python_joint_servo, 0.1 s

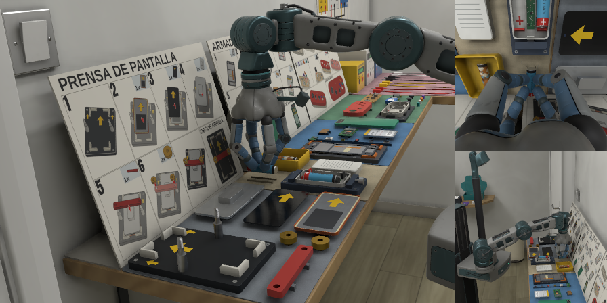R joints 63 -96 61 29 -46 90 11, 531 182 45, 0 0 -100, 37 93 0, 17, tips 0 -18 157, 18 0 157, 0 18 157, -18 0 157. Torso joints 516. Camera -220 836 379, 76 -58 -30, -62 -78 -8
arm.servo_j([1.094, -1.684, 1.068, 0.503, -0.801, 1.570, 0.196])
arm.gripper.move(0.017)
arm.move_thumb(0.000, -0.018, 0.157)
arm.move_index(0.018, 0.000, 0.157)
arm.move_middle(0.000, 0.018, 0.157)
arm.move_ring(-0.018, 0.000, 0.157)
torso.move(0.516)

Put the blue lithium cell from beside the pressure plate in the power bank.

arm.servo_j([1.183, -1.767, 0.980, 0.590, -0.833, 1.571, 0.221])
arm.gripper.move(0.002)
arm.move_thumb(0.000, -0.007, 0.152)
arm.move_index(0.001, 0.000, 0.147)
arm.move_middle(0.000, 0.001, 0.147)
arm.move_ring(0.000, 0.000, 0.148)
